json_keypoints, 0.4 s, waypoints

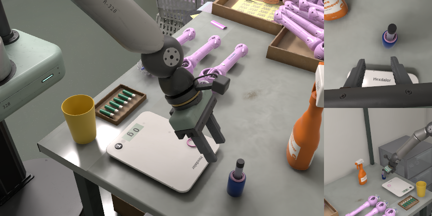R 663 96 78, 51 8 -85, 15 -99 0, 46. Camera 842 -370 611, -42 63 -66, 84 54 -1
{"arm": {"points": [601.5, 86.7, 181.1, 658.0, 129.1, 78.6, 668.0, 63.9, 78.4]}}

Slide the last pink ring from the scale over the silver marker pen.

{"arm": {"points": [548.4, 115.7, 161.9, 600.1, 161.2, 58.2, 614.9, 97.0, 58.3]}}
